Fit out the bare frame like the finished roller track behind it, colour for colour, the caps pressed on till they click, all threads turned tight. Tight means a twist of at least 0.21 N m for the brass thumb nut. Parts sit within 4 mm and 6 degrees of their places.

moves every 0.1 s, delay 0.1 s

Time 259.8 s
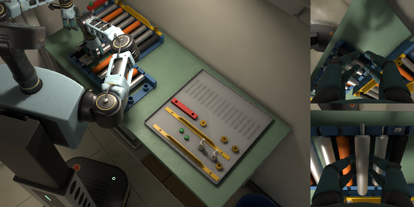C558 R427799509500600500429500570022t519481630i519520630m481519630r481481630e474724450 L400781539500600500513500599009t519513631i519488631m481488631r481512631e348714483

R502508500501499499500
R501511499
R501514499
R500514498
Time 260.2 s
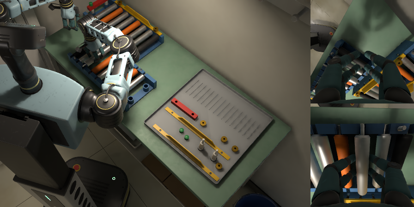C558 R428802509501600500428500569022t519481630i519520630m481519630r481481630e473726450 L400781539500600500513500599009t519513631i519488631m481488631r481512631e348714483

R501514498
R501510498
hold
hold
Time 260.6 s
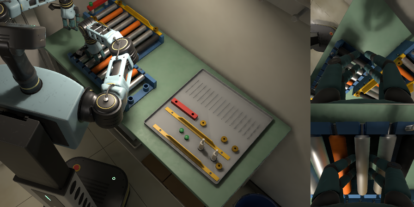C558 R428807509501600500428500569022t519481630i519520630m481519630r481481630e472728450 L400781539500600500513500599009t519513631i519488631m481488631r481512631e348714483

R500500499
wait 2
L500499499
hold
Rt500514495i500476489m500476489r500523490
R501499498t500499500i500499500m500499500r500499500
Rt500498500i500502500m500502500r500498500
